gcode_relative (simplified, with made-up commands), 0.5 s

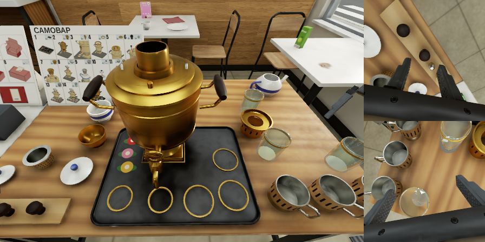R 380 -433 143, -24 44 -87, 87 49 1, 110. L 226 413 106, -2 -1 -100, -67 75 0, 48. Base. Head 0 46. Camera 120 0 441, 69 0 -72, 0 -100 0

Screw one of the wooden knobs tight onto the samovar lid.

T1 G91 G1 X0.0 Y0.0 Z0.0 A0.0 B0.0 C0.0 S110.0
T2 G91 G1 X-1.0 Y1.8 Z-15.2 A-0.1 B-0.7 C2.3 S48.1
